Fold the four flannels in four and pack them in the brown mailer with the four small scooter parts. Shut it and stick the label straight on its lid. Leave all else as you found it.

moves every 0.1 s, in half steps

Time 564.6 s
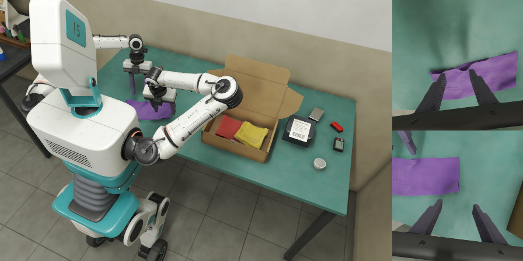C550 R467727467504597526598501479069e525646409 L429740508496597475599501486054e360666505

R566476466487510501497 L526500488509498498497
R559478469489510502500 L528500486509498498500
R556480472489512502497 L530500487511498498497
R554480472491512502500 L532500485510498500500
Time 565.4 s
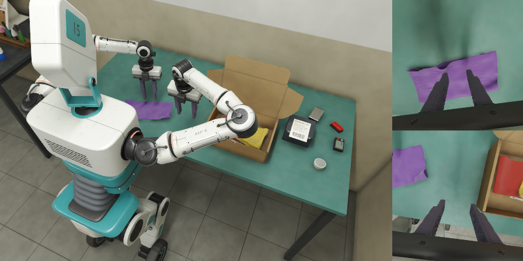C550 R491718454503599511593501463057e535653386 L443740501498599489599501489042e370663502

R549484475489512502497 L542500477509498498500e536488486
R547486474489512502500 L542500477509498498500
R547486474491512502497 L544500478509498498494
R547488474491510502500 L547500476509498498500
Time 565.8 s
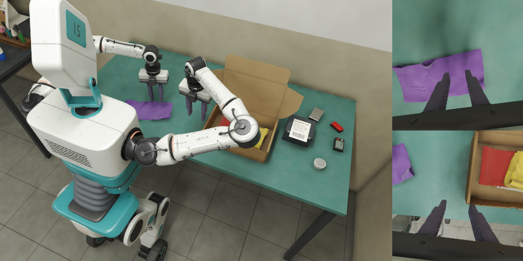C550 R502714448501600504589501455051e537657380 L453740496500600496600500491036e379661499

R542490477491510502500 L544500478508498500500
R526494488 L528500486506498499500
R509498496
R500498500500500500500
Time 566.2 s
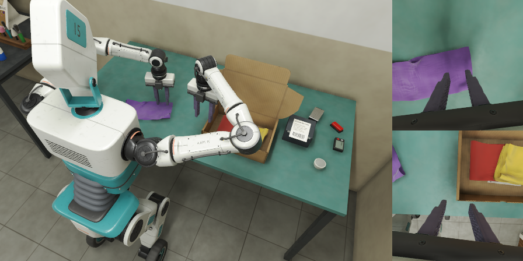C550 R508713445500600500587500451051e537659377 L459740493500600500600500492036e385661497

hold
L502502500
L512510501500500502500
L524520502499498504500
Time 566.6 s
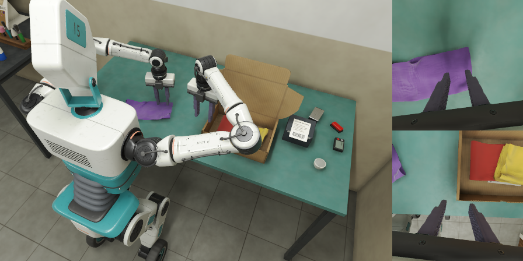C550 R508712445500600500587500451051e537659377 L460741493500600500600500492036e386662496

L526524502501498504500
L524524504501498504500e535512484
L518522502501500504500
L510520500501500504500
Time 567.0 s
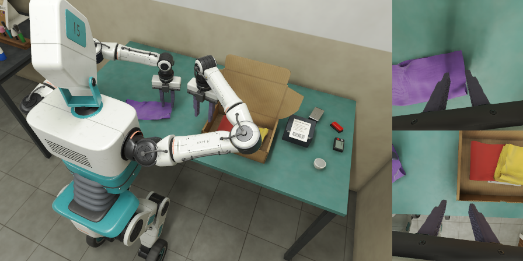C550 R508712445500600500587500451051e537659377 L465746494496600500600504493036e394665493

L504520501
L501520502
L500520500
L500520500
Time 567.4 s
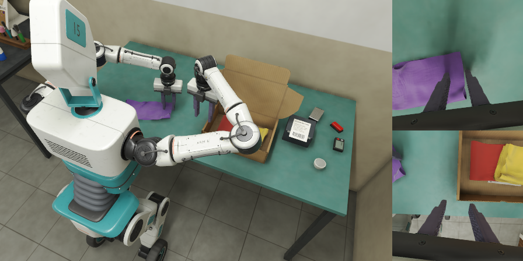C550 R508713445500600500587500451051e537659377 L465750494495600500600505494036e395668493

L500514500
L500510500
hold
L500502500
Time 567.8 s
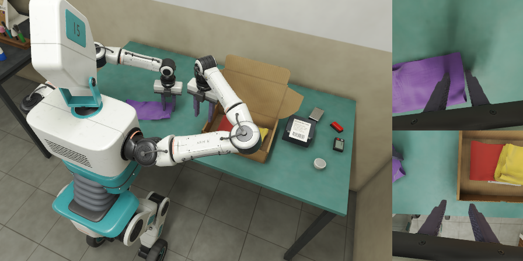C550 R508713445500600500587500451051e537659377 L465752494495600501600505494036e395669493

hold
L500502500500500500496
hold
L498502500500500502492
L496502499
L496502501500500502493
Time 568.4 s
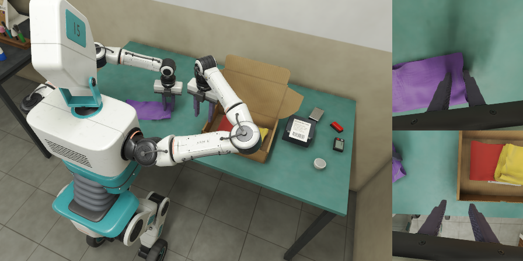C550 R508713445500600500587500451051e537659377 L465753494494600500600506494028e396669493

L494502501
L494502501500500502496
L494502501
L494502501500500500495
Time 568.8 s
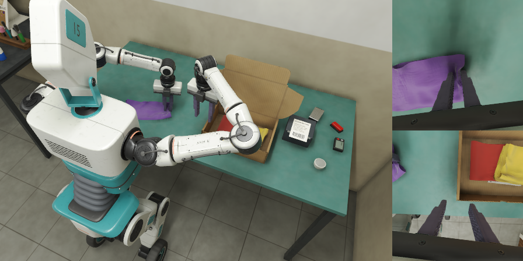C550 R508713445500600500587500451051e537659377 L464753494493600500600507494017e395669493

L494502501
L494502501500500500496
L494502501
L496502501500498500497
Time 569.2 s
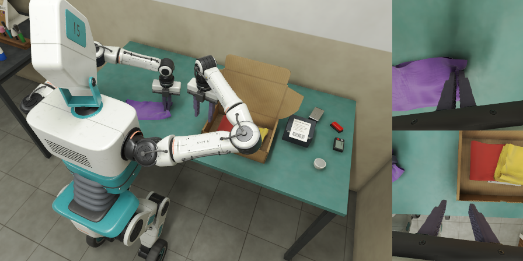C550 R508713445500600500587500451051e537659377 L463752494493600500600507494008e394669494

L494502501
L494502501500500500500
L494502501
hold
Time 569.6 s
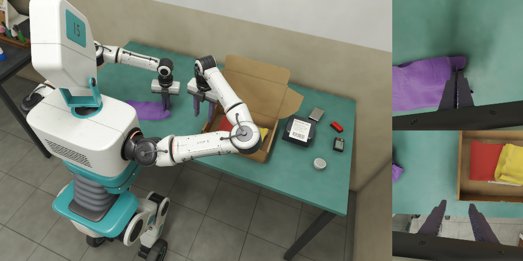C550 R508713445500600500587500451051e537659377 L462752494494600500600506494004e393668494

L498502500500500500490
hold
hold
hold
L500498500499500498500
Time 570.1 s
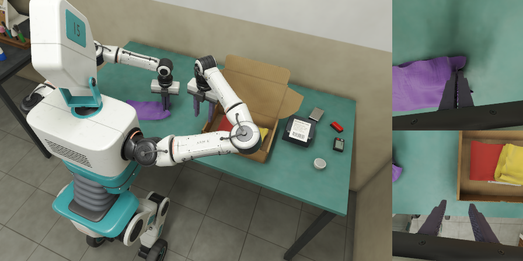C550 R508713445500600500587500451051e537659377 L462752494494600501600506494004e393668494

L498492500499500496500
L498486500499502494500e482484506
L498482501500502492500
L496478501499500487500
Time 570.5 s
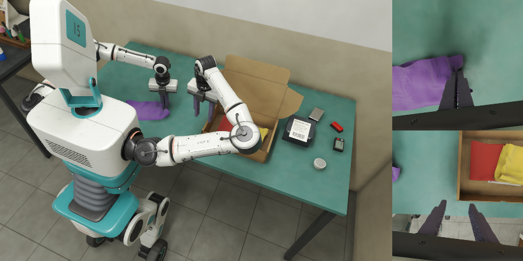C550 R508713445500600500587500451051e537659377 L461749494499600500600501493004e389666496

L496474501499500485500
L492472500499502485500
L488472499497502485500
L485472501497502485500
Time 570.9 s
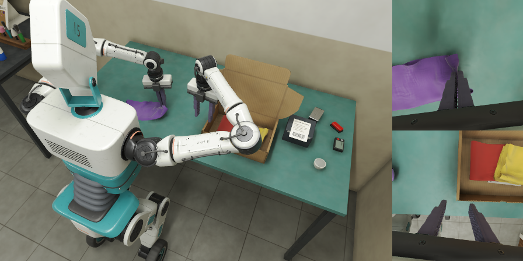C550 R508713445500600500587500451051e537659377 L459743494511599499599489493004e379663500

L484474500497502485500
L482474500497500485500e444486511
L477476501498500483500e440486510
L475478500498502483500
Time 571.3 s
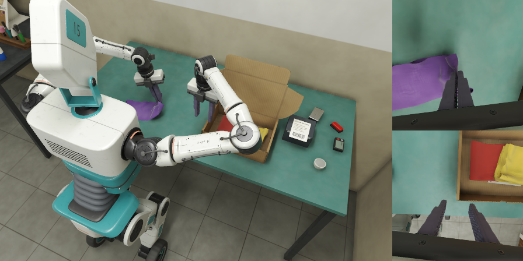C550 R508712445500600500587500451051e537659377 L454738494523597498597477492004e367660502

L473480500497502485500
L473482500497502485500
L471482499497502485500
L469484501497500485500
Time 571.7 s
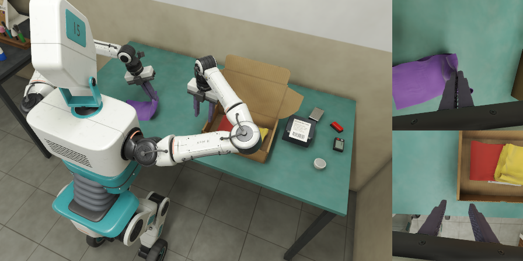C550 R508713445500600500587500451051e537659377 L448734494534594496593465491004e353660504

L469486501500500484500
L467490500500502484500
L467492500497502485500
L467494500497502485500
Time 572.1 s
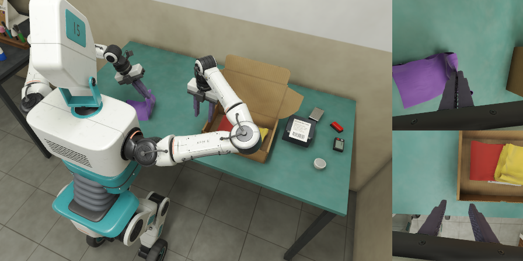C550 R508713445500600500587500451051e537659377 L441731494546589495588454491004e338663503

L465496500497502485500
L465498500497502485500e434516482
L467500500497500485500
L467504500498500483500
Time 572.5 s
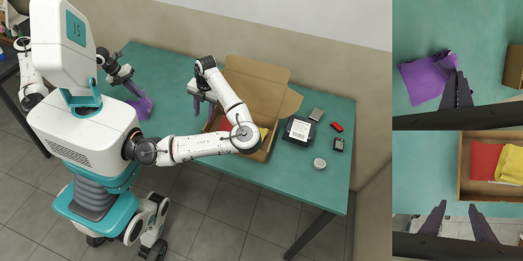C550 R508713445500600500587500451051e537659377 L434731494556583494582444491004e323668499

L467506500498502483500
L467508500497502485500
L469510501497502485500
L471514501497500485500
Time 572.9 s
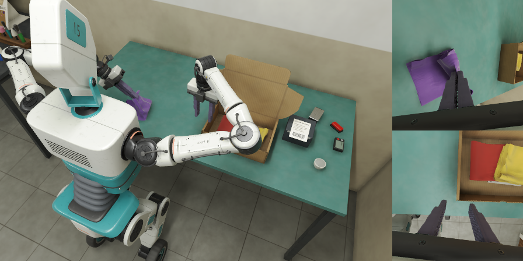C550 R508713445500600500587500451051e537659377 L427733494566575492575434491003e309675493

L473514500499500485500
L484508500
hold
L500502500500500500500
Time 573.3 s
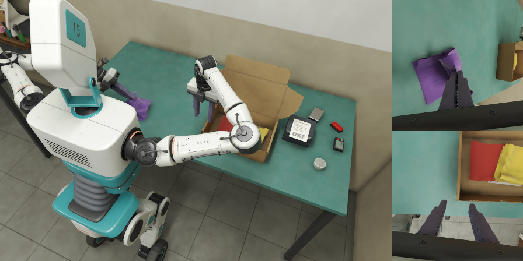C550 R508713445500600500587500451051e537659377 L424734494569572492571430491003e303678489

hold
hold
hold
L502502509499500496500
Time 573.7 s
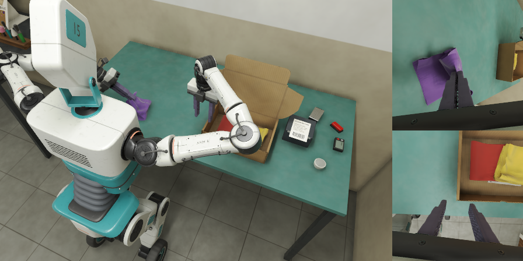C550 R508713445500600500587500451051e537659377 L424735494570571492571430491003e303678489

L504506517499500494500
L506510520499500494500
L505512515499500494500
L503514513499500494500
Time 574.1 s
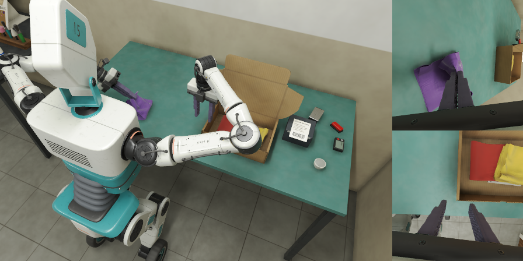C550 R508713445500600500587500451051e537659377 L425737498573568491567427492003e303680489

L503514513499498494500
L502514511499498494500
L500516508499498494500
L499520506499500496500
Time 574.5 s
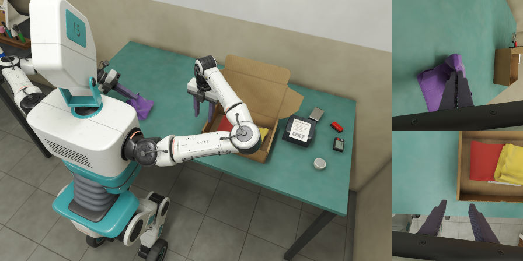C550 R508713445500600500587500451051e537659377 L425740500576564492564424493003e302683488

L499522504
L498522501
L498518500
L496514501
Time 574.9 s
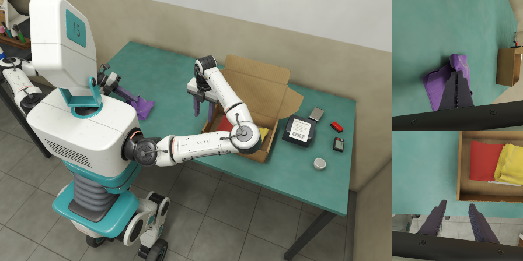C550 R508713445500600500587500451051e537659377 L425745501576564491564423493003e302685488

L496508499
L495504497
L495504495
L494504492
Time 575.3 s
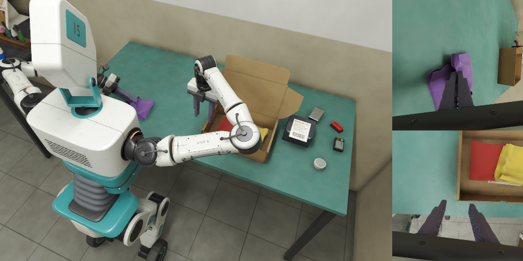C550 R508713445500600500587500451051e537659377 L423746500576564491564423493003e301685487

L492504492
L490502489
L491502487
L489502485e492494492
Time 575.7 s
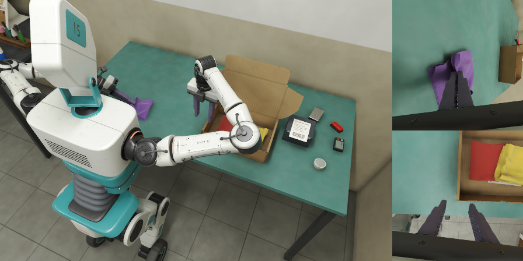C550 R508713445500600500587500451051e537659377 L421746497576564491564423493003e299685486

L490502483
L488500483
L488502483
L492502490
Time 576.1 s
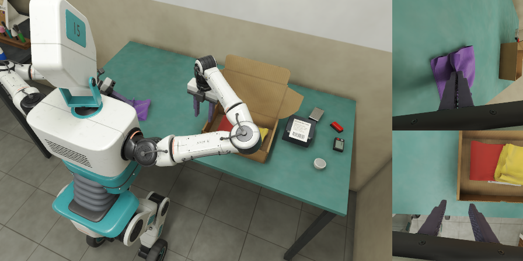C550 R508713445500600500587500451051e537659377 L419747494576564492564423493003e297685483

hold
hold
hold
L494502499501500502500
L488504499501500506500
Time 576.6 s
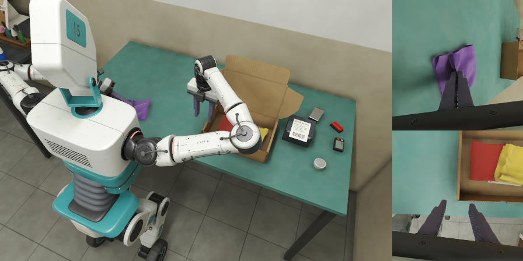C550 R508713445500600500587500451051e537659377 L418747494575565492565424492003e296685483

L485504501500498508500
L487502501501498506500
L488502499501500506500
L490504500500500508500
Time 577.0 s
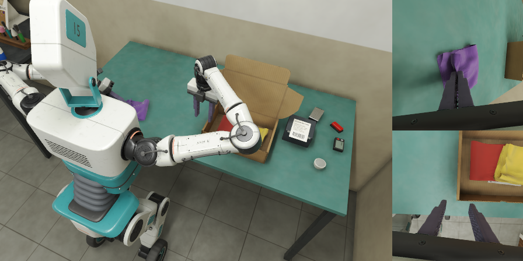C550 R508713445500600500587500451051e537659377 L415748494572569492569428493003e296684482

L492504500500500508500
L494502501501498506500
L494502501502498507500
L496502501502500507510
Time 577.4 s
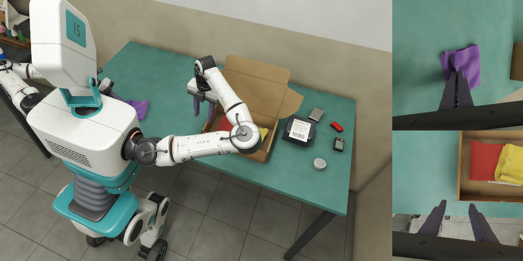C550 R508713445500600500587500451051e537659377 L414748494568573494573432493003e296683482

L498500500501500504509
L500500500
hold
hold
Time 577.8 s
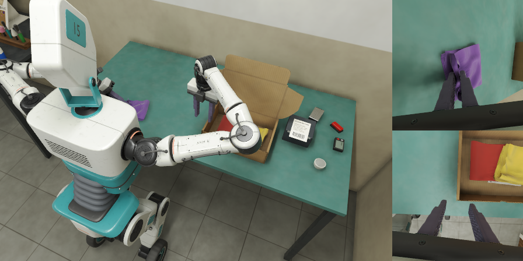C550 R508713445500600500587500451051e537659377 L413748494567574494574433493012e296683483

hold
L500500500500500502500
L498502500501500515500
L494502501502500525500
L489502502503500530500
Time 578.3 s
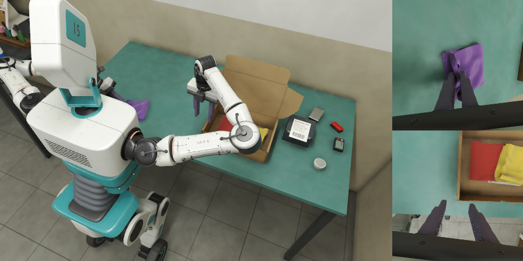C550 R508713445500600500587500451051e537659377 L413749494559580494580441492012e300681486

L487500501503500532500
L487500501503500532500e545468535
L487500501503500532500
L485500503503500532500
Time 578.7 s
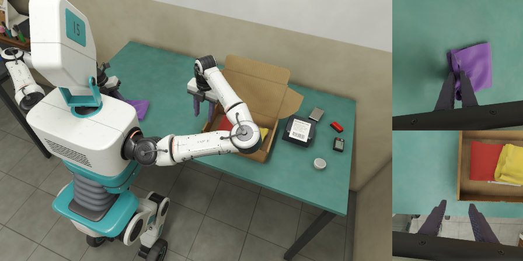C550 R508712445500600500587500451051e537659377 L410749494539592496592461491012e310675493

L485500503503500532500
L484500500503500530500
L481502502503500530500
R500500500 L479504501503500532500
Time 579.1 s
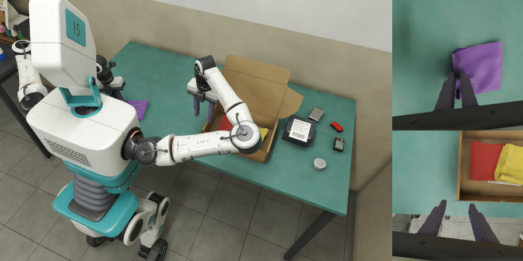C550 R508713445500600500587500451051e537659377 L406749495517599499598483491012e321670499

L479502501503500532500e555474517
L479502501503500530500e556474513
L481500502504500528506
L485496503501498515500
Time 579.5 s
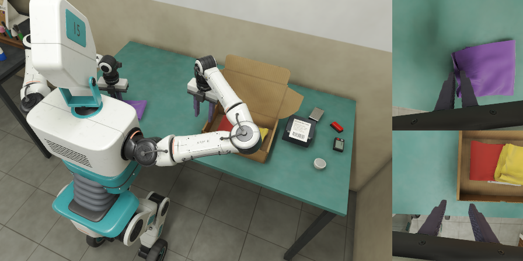C550 R508713445500600500587500451051e537659377 L402749495494600501599506491012e333665502

L489490504500494502510
L490482506499492496500
L493474504499494494514
L493466504499494494500
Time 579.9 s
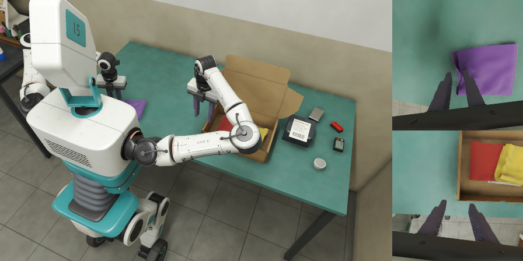C550 R508713445500600500587500451051e537659377 L400746496495600500600505495026e329665501

L493460504499494494504
L492456506499494494500
L495456505499494496500
L497472503500496498500
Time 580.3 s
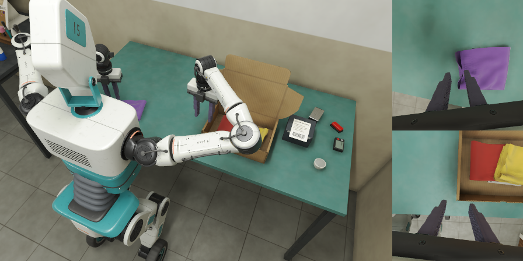C550 R508713445500600500587500451051e537659377 L398736497500600500600500500030e323662498

hold
hold
hold
L505518497500504498500
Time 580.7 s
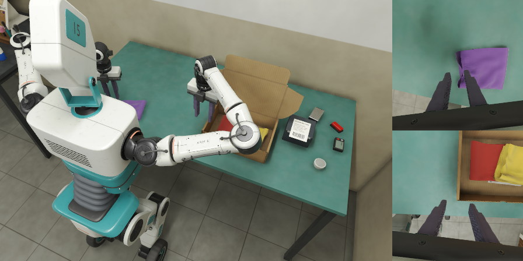C550 R508713445500600500587500451051e537659377 L398735497500600500600500500030e323662498

L510534492499508496503e503508503
L510538492499508496500
L510534494501508496500
L507532496501510496500
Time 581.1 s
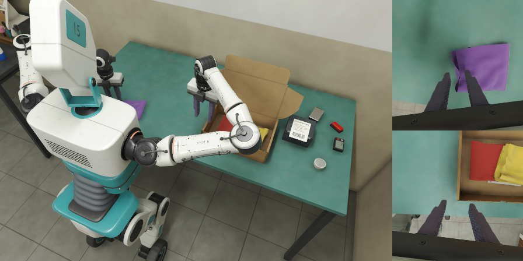C550 R508713445500600500587500451051e537659377 L400744496503600500600497494033e324665499

L505530497499510496500
L502528499
L500526498
L500524498
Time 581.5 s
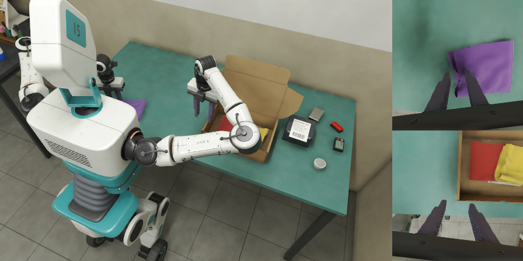C550 R508713445500600500587500451051e537659377 L401750495505600499599495490033e324668500

L500520500
L500516500
L500510502
L500506502
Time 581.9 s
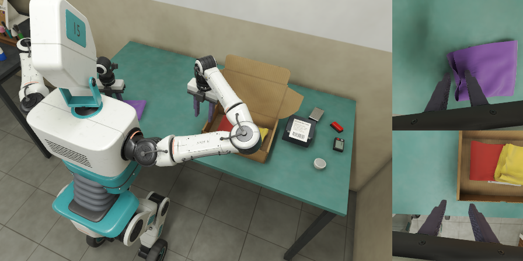C550 R508713445500600500587500451051e537659377 L401752495505600499599495490033e324670500

hold
hold
L500502500500500500495
hold
hold
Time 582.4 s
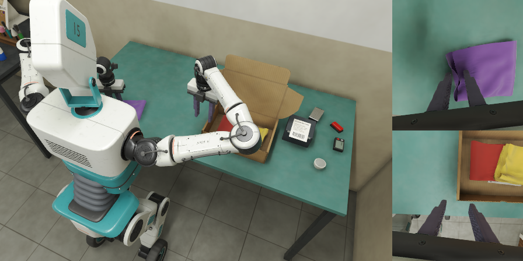C550 R508713445500600500587500451051e537659377 L401752495506600499599494490029e324670500

hold
L498504500500500502495
L500504500
L502502500500500500493
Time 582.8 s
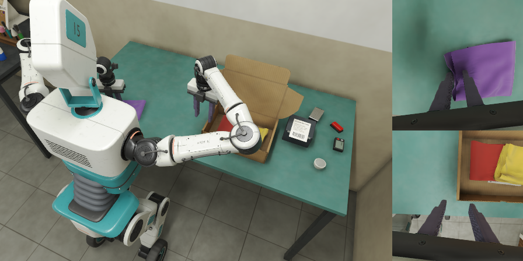C550 R508713445500600500587500451051e537659377 L401752495505600499599495490018e324670500

L504502499
L504502499500500500496
L504502499
L504502499500500500496
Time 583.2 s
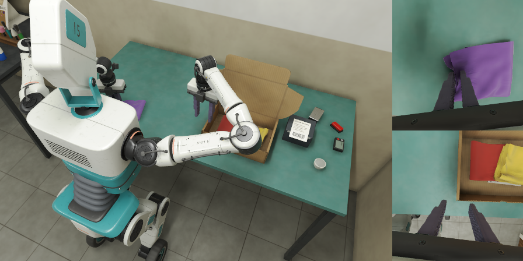C550 R508713445500600500587500451051e537659377 L402752495506600500599494490010e325670500

L506502499
L506502499500498500497
L504502499
L504502499
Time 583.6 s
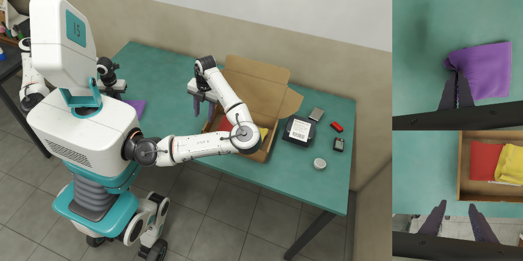C550 R508713445500600500587500451051e537659377 L403752495506600500599494491005e326670501

L506502499
L507502498
hold
hold
hold
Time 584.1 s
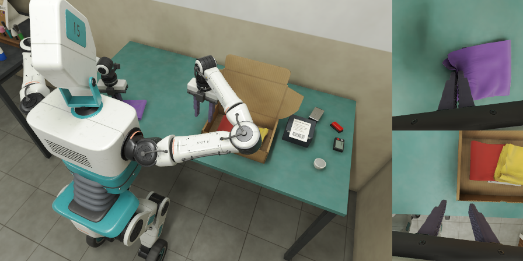C550 R508713445500600500587500451051e537659377 L404752495506600500599494491005e327670501

L500496500499500498500
L502488499
L506480499499500498495
L508476500501502496500e499482496
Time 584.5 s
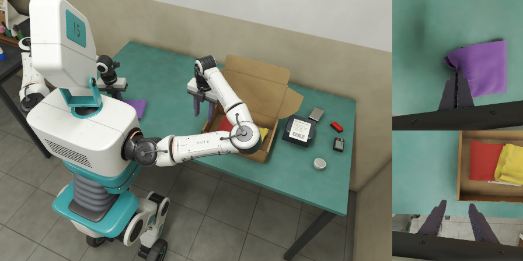C550 R508713445500600500587500451051e537659377 L405749495508600499599492491004e326669501

L511470498499500494500e495484495
L515464497499500494500
L521460499499500494500
L525458498498500491500
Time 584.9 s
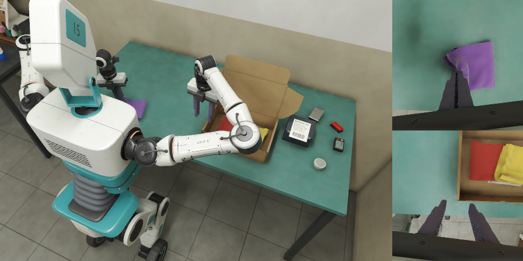C550 R508713445500600500587500451051e537659377 L409741495513599499599487491003e326666500

L528460496498500491500
L530466497500500492500
L533474498500500492500
L537480499500500492500
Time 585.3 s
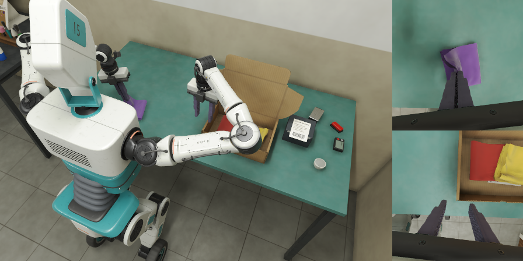C550 R508713445500600500587500451051e537659377 L416734494519598498598481491003e328664500

L542484496498500491500e526488504
L547484495498500491500
L547486495500500492500
L547488495500500492500
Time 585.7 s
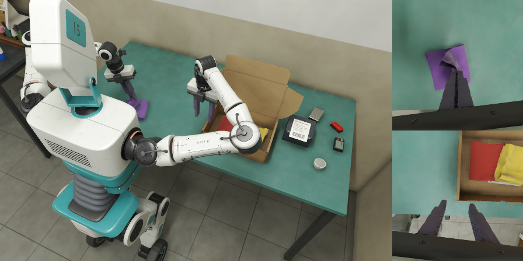C550 R508713445500600500587500451051e537659377 L426731493524597498597476491003e334662502

L544490496500500492500
L538492497500500492500
L527494498500500492500
L519496498498500491500
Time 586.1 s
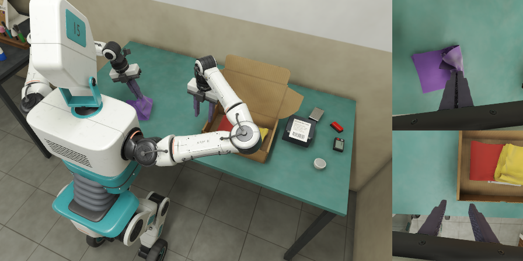C550 R508713445500600500587500451051e537659377 L433729492530595497595470491003e338662503

L508498500498500489500
L498502501499500485500
L487506501498500483500
L481508502498500483500
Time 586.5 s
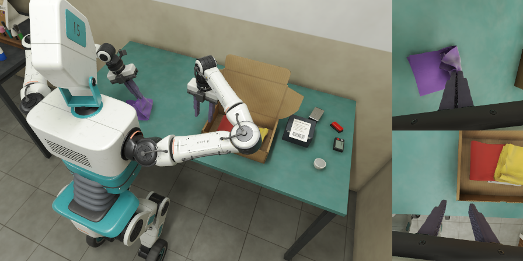C550 R508713445500600500587500451051e537659377 L432730492540592496591460491003e332665502

L473512502498500483500
L464514504497500485500
L456518504497500485500
L454518503499500485500e424526463
